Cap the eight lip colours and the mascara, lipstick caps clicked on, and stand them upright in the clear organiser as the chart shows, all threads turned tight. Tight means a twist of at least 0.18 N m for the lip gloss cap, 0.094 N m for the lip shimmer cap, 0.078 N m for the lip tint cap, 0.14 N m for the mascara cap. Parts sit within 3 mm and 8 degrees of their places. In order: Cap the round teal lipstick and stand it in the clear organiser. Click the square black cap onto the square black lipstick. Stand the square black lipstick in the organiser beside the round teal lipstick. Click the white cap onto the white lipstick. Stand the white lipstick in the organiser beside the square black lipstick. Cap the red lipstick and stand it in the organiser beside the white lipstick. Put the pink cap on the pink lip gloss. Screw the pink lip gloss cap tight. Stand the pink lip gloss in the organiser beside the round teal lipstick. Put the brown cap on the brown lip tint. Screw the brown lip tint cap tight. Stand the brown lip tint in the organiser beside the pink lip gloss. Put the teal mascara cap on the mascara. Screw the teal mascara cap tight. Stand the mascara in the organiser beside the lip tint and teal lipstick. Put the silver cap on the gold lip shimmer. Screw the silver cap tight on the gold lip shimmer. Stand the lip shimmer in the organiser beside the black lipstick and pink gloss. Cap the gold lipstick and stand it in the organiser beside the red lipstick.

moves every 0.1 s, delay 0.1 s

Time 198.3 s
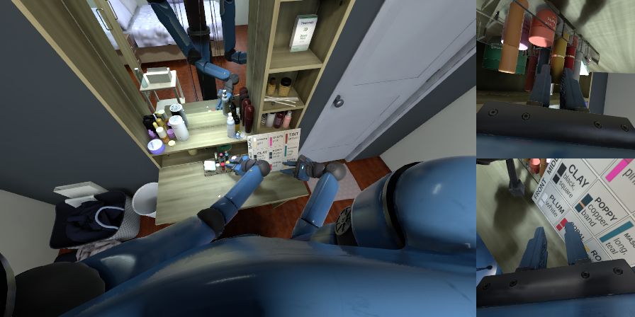C558 R557671344438565543530468590029e552651252 L488688359431558544446499416019e479636272

L500503500
L500501500500500500510
L500501500500500500509
hold
hold
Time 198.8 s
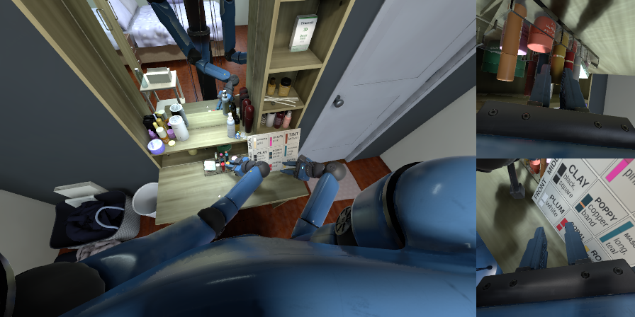C558 R557671344438565544530468590029e552651253 L488689359431557544446500416019e479636273

hold
hold
hold
hold
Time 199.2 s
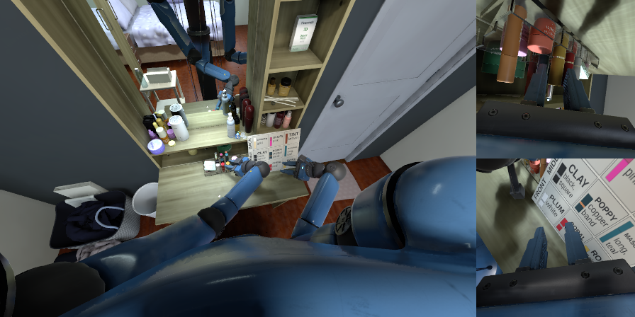C558 R557671344438565543530468590029e552651252 L488690359431557544446499416028e479636273

L504491497
L507483494
L503480491500500498500
L495481486500501495500
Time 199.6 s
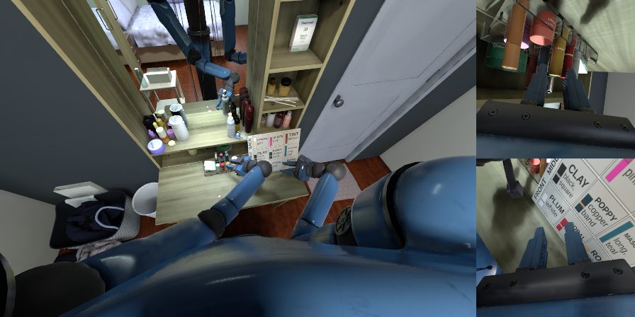C558 R557671344438565543530468590029e552651252 L490685357432558544445500416028e479636271

L483488478501502492500
L472495471501503489500
L465499465501504486500
L461501462501505484500
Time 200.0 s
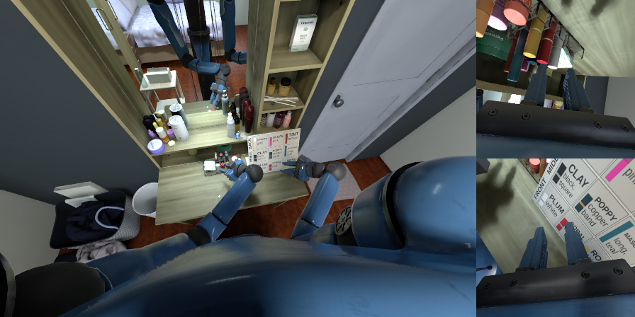C558 R557671344438565543530468590029e552651252 L481680346443567548443509419028e468645259

L460502461501505484500
L460502460501505484500
L460502460501505484500
L461501461501504484500
